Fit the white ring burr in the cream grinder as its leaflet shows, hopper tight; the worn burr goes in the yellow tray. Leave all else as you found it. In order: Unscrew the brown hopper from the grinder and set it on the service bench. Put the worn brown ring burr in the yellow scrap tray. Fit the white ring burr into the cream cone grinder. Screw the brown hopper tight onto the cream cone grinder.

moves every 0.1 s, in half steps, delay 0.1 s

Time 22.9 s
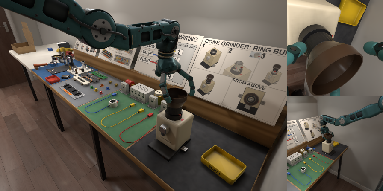C530 R528578385527581448537441428100t500442652i551529653m450529653e467514362

hold
R500500500
hold
Rt500504501i497498500m503498500
Rt500509501i492496500m508495500
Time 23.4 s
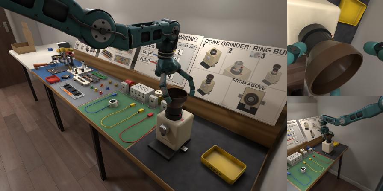C530 R528578385527581448537441428100t500442652i551529653m450529653e467514362

Rt500511500i490494500m510494500
Rt500509500i490494500m510494500
Rt500500499i499499500m502499500
Rt500509499i489494498m513492498
Rt500518496i478487494m524486494
Rt500523495i473484492m529483491
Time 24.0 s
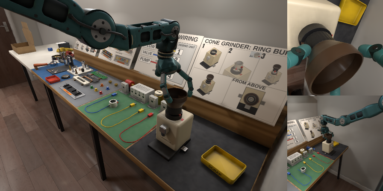C530 R528578385527581448537441428082t500450652i542524653m457525653e467514362

R500500500500488500500
R498498499498452499500
R497498498498420499500m528483492
R497498498498406496500m528483492
R498500496498404496500
